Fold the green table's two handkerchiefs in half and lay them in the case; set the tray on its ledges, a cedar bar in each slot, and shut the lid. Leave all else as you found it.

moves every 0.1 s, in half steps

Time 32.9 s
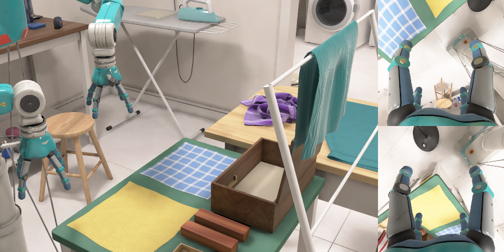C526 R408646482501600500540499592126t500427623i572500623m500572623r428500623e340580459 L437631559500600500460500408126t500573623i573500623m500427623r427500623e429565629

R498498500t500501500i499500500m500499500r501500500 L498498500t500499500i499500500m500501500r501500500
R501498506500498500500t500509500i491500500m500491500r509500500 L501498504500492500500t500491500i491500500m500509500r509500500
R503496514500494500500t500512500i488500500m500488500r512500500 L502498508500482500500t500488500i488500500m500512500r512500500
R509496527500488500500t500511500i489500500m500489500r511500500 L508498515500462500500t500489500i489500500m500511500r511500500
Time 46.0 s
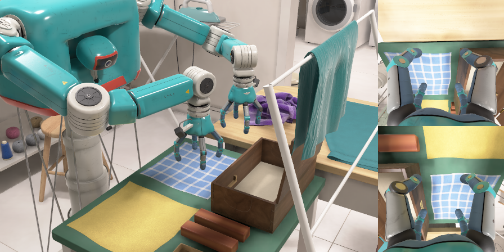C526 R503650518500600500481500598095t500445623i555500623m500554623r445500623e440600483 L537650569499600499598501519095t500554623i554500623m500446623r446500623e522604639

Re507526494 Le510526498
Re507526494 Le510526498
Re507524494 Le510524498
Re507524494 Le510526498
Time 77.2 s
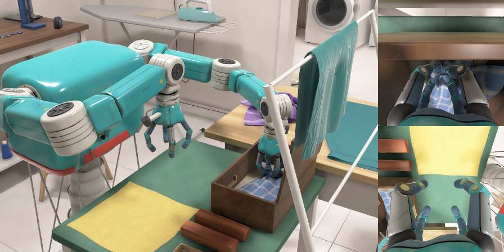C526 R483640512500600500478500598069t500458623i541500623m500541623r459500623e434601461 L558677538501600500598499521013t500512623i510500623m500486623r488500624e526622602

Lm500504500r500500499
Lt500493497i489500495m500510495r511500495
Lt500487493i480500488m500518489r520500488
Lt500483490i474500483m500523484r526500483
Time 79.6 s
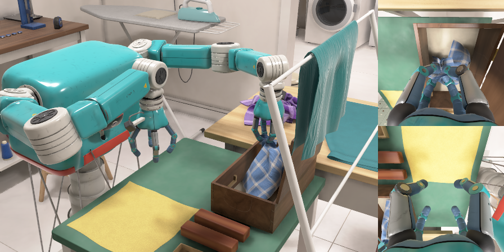C526 R473641509500600500478500598069t500458623i541500623m500541623r459500623e427602454 L553648537499600501598500521008t500510622i508500622m500489622r491500622e526606602

R468502495 L451416500
R466502496 L445416501e490434509
R466502496 L445416501e483420514
R466502496 L443416502e479426507
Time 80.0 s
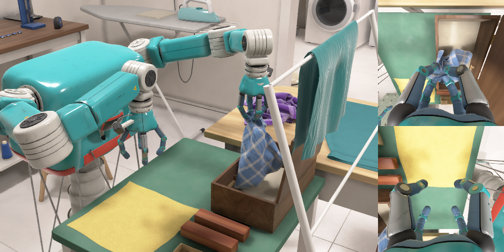C526 R466642508500600500478500598069t500458623i541500623m500541623r459500623e422603451 L541628537500600501598500521008t500510622i508500622m500489622r491500622e524593604

R470502497 L443422502e477434506
R475504498 L443426502e476442504
R481500498 L441434502e476448502
R485500499 L439442503e475452506
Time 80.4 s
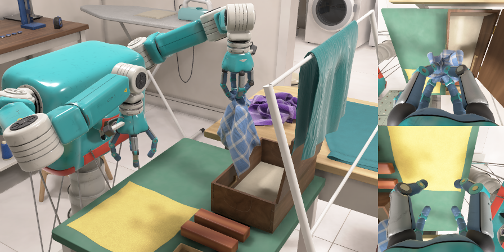C526 R461643507500600500478500598069t500458623i541500623m500541623r459500623e419603449 L530614537499600501598500521008t500510622i508500622m500489622r491500622e519579605

L439448503e475456508
L439452504e475458508
L443460504e479466505
L451466504
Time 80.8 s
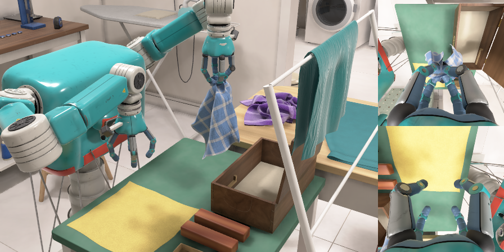C526 R459644507500600500478500598069t500458623i541500623m500541623r459500623e418603449 L515603537499600501598501521008t500510622i508500622m500489622r491500622e513570606

L466474502
L478482501
L488490501
R498496500
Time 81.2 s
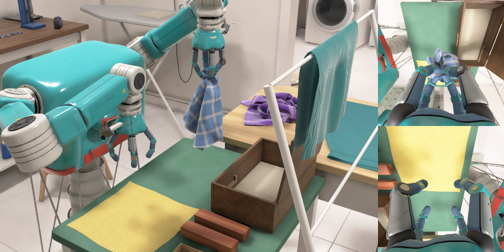C526 R460644507499600500478500598069t500458623i541500623m500541623r459500623e418603449 L510599538499600501598501521008t500510622i508500622m500489622r491500622e511568606

hold
hold
hold
hold
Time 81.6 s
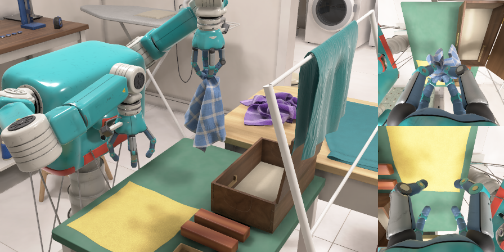C526 R459644507499600500478500598069t500458623i541500623m500541623r459500623e418603449 L510599538499600501598501521008t500510622i508500622m500489622r491500622e511568606

hold
hold
hold
hold
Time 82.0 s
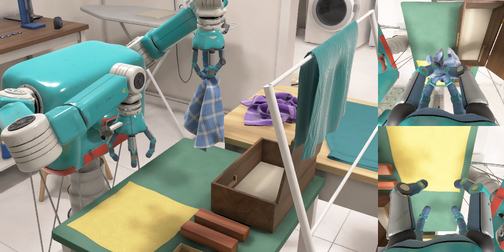C526 R459644507499600500478500598069t500458623i541500623m500541623r459500623e418603449 L510599538499600501598501521008t500510622i508500622m500489622r491500622e511568606

hold
hold
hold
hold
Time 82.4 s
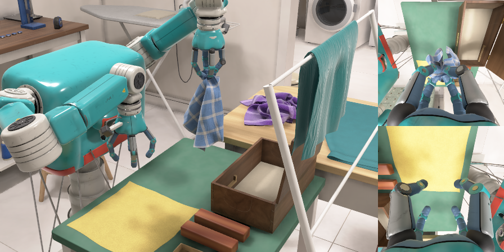C526 R459644507499600500478500598069t500458623i541500623m500541623r459500623e418603449 L510599538499600501598501521008t500510622i508500622m500489622r491500622e511568606

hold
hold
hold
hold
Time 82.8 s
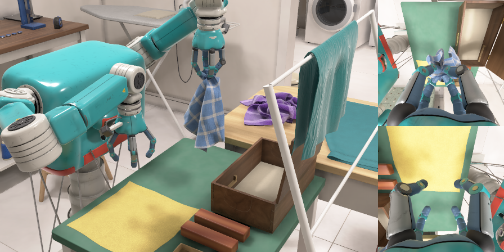C526 R459644507499600500478500598069t500458623i541500623m500541623r459500623e418603449 L510599538499600501598501521008t500510622i508500622m500489622r491500622e511568606

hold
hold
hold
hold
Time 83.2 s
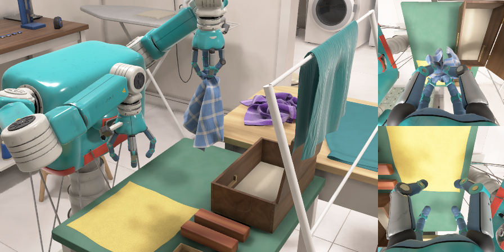C526 R459644507499600500478500598069t500458623i541500623m500541623r459500623e418603449 L510599538499600501598501521008t500510622i508500622m500489622r491500622e511568606

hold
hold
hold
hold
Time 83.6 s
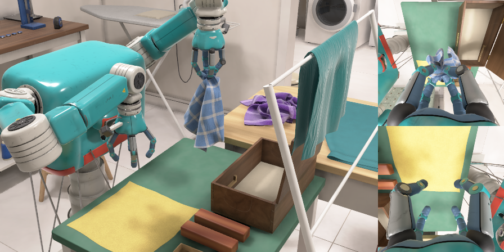C526 R459644507499600500478500598069t500458623i541500623m500541623r459500623e418603449 L510599538499600501598501521008t500510622i508500622m500489622r491500622e511568606

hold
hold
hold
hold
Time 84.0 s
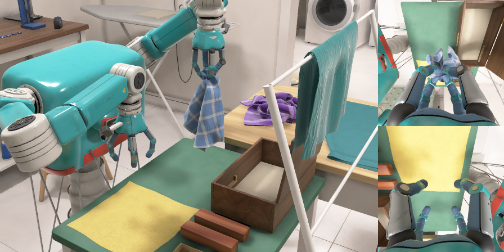C526 R459644507499600500478500598069t500458623i541500623m500541623r459500623e418603449 L510599538499600501598501521008t500510622i508500622m500489622r491500622e511568606

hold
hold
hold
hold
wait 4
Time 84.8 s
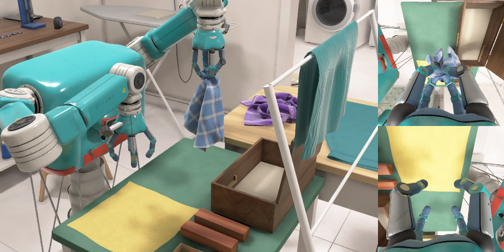C526 R459644507499600500478500598069t500458623i541500623m500541623r459500623e418603449 L510599538499600501598501521008t500510622i508500622m500489622r491500622e511568606

R500494502501502498500t500503500i497500500m500497500r503500500 L499498502498506500500
R503490505503504495500t500512500i488500500m500488500r512500500 L499496504498514500500
R504484509505506495500t500512500 L499496506500524500500
R507478513506506492500t500503499i495500499m500496499r505500499 L499496506500536500500e496490507
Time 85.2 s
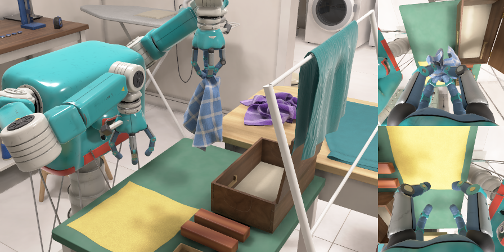C526 R460642508502600502481498598053t500467623i533500623m500534623r466500623e418602449 L510599538499600500599501511008t500510622i508500622m500489622r491500622e512568606

R512472514507508488500t500510497i484500496m500485496r516500496 L502494508500548500500
R514468517511512485500t500503499i496500499m500497499r504500499 L502492510500556498500m500528479
R517464520513514485500t500512497i485500496m500485496r514500496 L503494512500564498500e503498512
R520460522513514485500t500498502i504500502m500503502r496500502 L503494514498572500500e501494514
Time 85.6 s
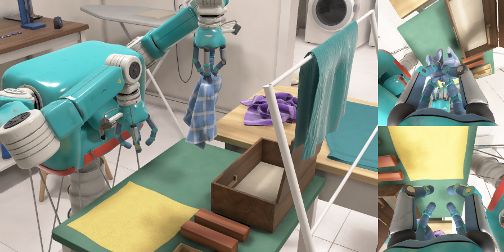C526 R464636511512599509488492599037t500474621i524500621m500525621r476500621e417601449 L511599540500600500596500471007t500510622i508500622m500489622r491500622e512567608

R520460524514514482500t500504499i493500498m500493498r507500498 L501492514499576502500e505500513
R520462524514514482500t500495502i507500503m500507503r493500503 L503492514500576500500e503496512
R520464524514514482500 L503494514500576500500e503496512
R518466524512516483500i507500502 L501494514500576500500e505502511
